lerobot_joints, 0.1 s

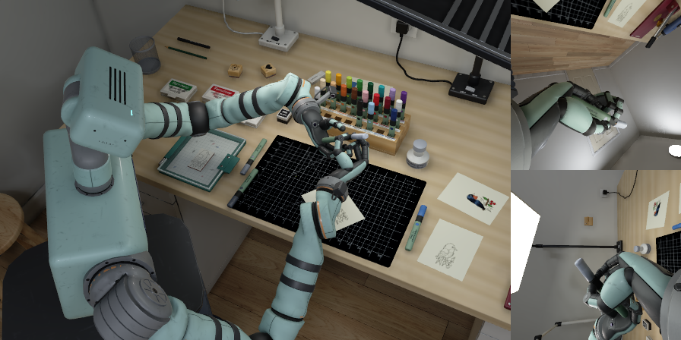R joints 44 15 -22 107 41 -32 143, 575 36 328, 19 81 56, 88 12 -46, 4, tips 15 26 90, 15 48 91, 6 38 53. L joints 48 35 -15 96 132 -66 166, 562 50 303, 32 -77 55, 23 62 75, 25, tips 13 -20 105, 18 -58 105, 3 -59 105. Torso joints 188. Camera 239 -738 1195, 11 65 -75, 96 -27 -10
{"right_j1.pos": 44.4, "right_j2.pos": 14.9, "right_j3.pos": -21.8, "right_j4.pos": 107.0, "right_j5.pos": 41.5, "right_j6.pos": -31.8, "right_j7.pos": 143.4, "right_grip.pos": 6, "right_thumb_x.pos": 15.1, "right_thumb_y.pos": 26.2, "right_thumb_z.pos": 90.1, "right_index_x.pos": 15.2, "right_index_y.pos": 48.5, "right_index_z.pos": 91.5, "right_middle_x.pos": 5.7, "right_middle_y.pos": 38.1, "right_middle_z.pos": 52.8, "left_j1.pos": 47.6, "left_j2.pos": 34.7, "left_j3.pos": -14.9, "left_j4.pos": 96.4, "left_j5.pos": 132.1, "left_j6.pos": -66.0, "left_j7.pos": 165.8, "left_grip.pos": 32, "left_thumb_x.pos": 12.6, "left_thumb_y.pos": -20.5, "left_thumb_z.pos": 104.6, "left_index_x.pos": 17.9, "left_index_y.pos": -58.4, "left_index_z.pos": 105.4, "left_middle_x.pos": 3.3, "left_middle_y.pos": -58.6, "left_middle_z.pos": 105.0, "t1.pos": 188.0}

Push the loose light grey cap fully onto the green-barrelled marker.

{"right_j1.pos": 44.4, "right_j2.pos": 14.8, "right_j3.pos": -21.8, "right_j4.pos": 106.9, "right_j5.pos": 41.4, "right_j6.pos": -31.8, "right_j7.pos": 143.4, "right_grip.pos": 0, "right_thumb_x.pos": 15.8, "right_thumb_y.pos": 35.1, "right_thumb_z.pos": 86.2, "right_index_x.pos": 16.3, "right_index_y.pos": 40.4, "right_index_z.pos": 87.5, "right_middle_x.pos": 5.7, "right_middle_y.pos": 37.6, "right_middle_z.pos": 53.5, "left_j1.pos": 47.8, "left_j2.pos": 34.6, "left_j3.pos": -14.9, "left_j4.pos": 96.4, "left_j5.pos": 132.0, "left_j6.pos": -65.9, "left_j7.pos": 165.8, "left_grip.pos": 24, "left_thumb_x.pos": 12.6, "left_thumb_y.pos": -24.5, "left_thumb_z.pos": 104.6, "left_index_x.pos": 17.9, "left_index_y.pos": -54.4, "left_index_z.pos": 105.4, "left_middle_x.pos": 3.3, "left_middle_y.pos": -55.1, "left_middle_z.pos": 105.0, "t1.pos": 188.0}
